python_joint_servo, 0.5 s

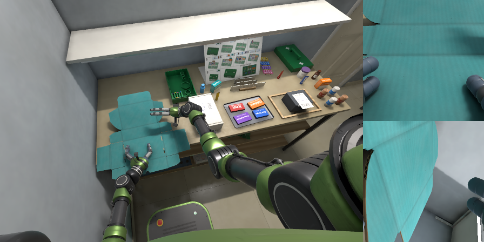R joints -4 21 55 39 -44 -105, 675 -3 893, 32 92 -21, -43 34 84, 95, tips 0 -57 146, 12 55 146, -12 55 146. L joints -5 -15 78 98 -34 -14, 518 134 819, 95 2 -32, -1 -100 -9, 94, tips 0 56 145, 12 -55 146, -12 -55 146. Torso joints 716. Base. Head -13 58. Camera 99 -16 1707, 51 -12 -85, -23 -97 0
right.servo_j([-0.074, 0.367, 0.954, 0.689, -0.775, -1.831])
right.gripper.move(0.095)
right.move_thumb(0.000, -0.057, 0.146)
right.move_index(0.012, 0.055, 0.146)
right.move_middle(-0.012, 0.055, 0.146)
left.servo_j([-0.096, -0.261, 1.360, 1.717, -0.591, -0.250])
left.gripper.move(0.094)
left.move_thumb(0.000, 0.056, 0.145)
left.move_index(0.012, -0.055, 0.146)
left.move_middle(-0.012, -0.055, 0.146)
torso.move(0.716)
base.move(0.000, 0.000, 0.000)
head.move(-0.230, 1.018)

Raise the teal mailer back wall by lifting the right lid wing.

right.servo_j([-0.075, 0.127, 1.485, 0.585, -0.973, -1.988])
right.gripper.move(0.093)
right.move_thumb(0.000, -0.055, 0.146)
left.servo_j([-0.102, -0.255, 1.344, 1.714, -0.576, -0.255])
left.gripper.move(0.095)
left.move_thumb(0.000, 0.056, 0.146)
